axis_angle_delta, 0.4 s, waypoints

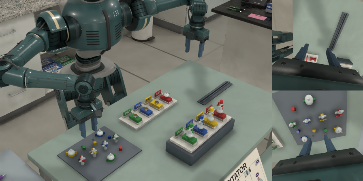R 435 -271 73, 0 0 -100, 18 -98 0, 42. L 339 344 187, 0 -1 -100, 98 19 0, 60. Base. Camera 1382 -754 946, -67 50 -55, 59 81 1

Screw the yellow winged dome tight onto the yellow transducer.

right position: 1.1 -8.5 -1.2; rotation: -0.02 0.02 1.00 18.4
left position: 0.0 0.0 0.0
base: 0.0 0.0 0.0
